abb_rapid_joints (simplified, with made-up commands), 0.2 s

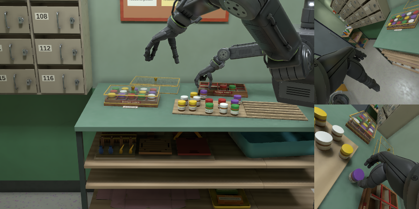R joints 59 68 -70 79 87 -42 -10, 572 -421 72, 0 0 -100, 96 30 0, 47, tips 12 10 105, 20 70 105, 5 70 105, -8 34 55, -18 33 50. L joints -14 129 30 125 95 -55 59, 462 236 349, 0 0 -100, -100 0 0, 81, tips 13 10 103, 18 -89 104, 3 -90 105, -11 -90 102, -24 -88 86. Torso joints 739. Base. Camera -62 1192 581, 47 -82 -34, -87 -50 1
T_ROB_R: MoveAbsJ [58.7,67.6,-70.5,78.9,86.5,-41.7,-10.1], v10, fine, tool0;
T_ROB_R: g_MoveTo 47.1;
T_ROB_R: Set_thumb [12.4,10.0,104.5];
T_ROB_R: Set_index [19.6,69.6,105.4];
T_ROB_R: Set_middle [4.9,69.8,105.3];
T_ROB_R: Set_ring [-8.2,33.7,55.3];
T_ROB_R: Set_little [-17.9,32.6,50.0];
T_ROB_L: MoveAbsJ [-14.5,128.9,30.3,124.5,95.5,-54.8,59.3], v10, fine, tool0;
T_ROB_L: g_MoveTo 80.6;
T_ROB_L: Set_thumb [12.6,10.3,103.3];
T_ROB_L: Set_index [17.7,-89.0,104.3];
T_ROB_L: Set_middle [3.4,-89.5,105.2];
T_ROB_L: Set_ring [-10.6,-90.1,102.1];
T_ROB_L: Set_little [-23.7,-87.9,85.7];
Set_torso [739.0];
Set_base [0.0,0.0,0.0];

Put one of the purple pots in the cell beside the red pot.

T_ROB_R: MoveAbsJ [56.4,66.7,-71.0,78.0,85.9,-38.7,-10.3], v100, fine, tool0;
T_ROB_R: g_MoveTo 44.1;
T_ROB_R: Set_thumb [12.4,13.0,104.5];
T_ROB_R: Set_index [19.6,67.6,105.4];
T_ROB_R: Set_middle [4.9,66.8,105.3];
T_ROB_R: Set_ring [-9.0,33.7,55.3];
T_ROB_R: Set_little [-17.2,32.6,49.4];
